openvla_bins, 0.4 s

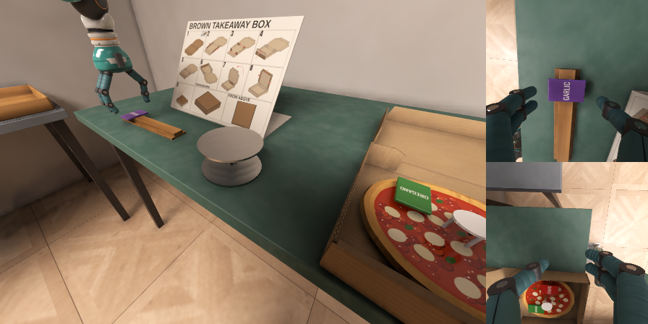R 462 104 -39, 0 79 62, -52 53 -67, 54, tips 0 -36 145, 12 35 146, -12 35 146. L -355 -187 530, 0 79 61, 54 -52 66, 90, tips 0 54 146, 12 -53 147, -12 -53 146. Base. Head 31 38. Camera 233, 0 -79 -61

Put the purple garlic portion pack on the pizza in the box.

128 128 128 128 128 128 110 128 128 128 128 128 128 128 128 128 127 146 142 128 128 128 183 128 128 128 128 128 128 128 128 128 128 128 128 128 128
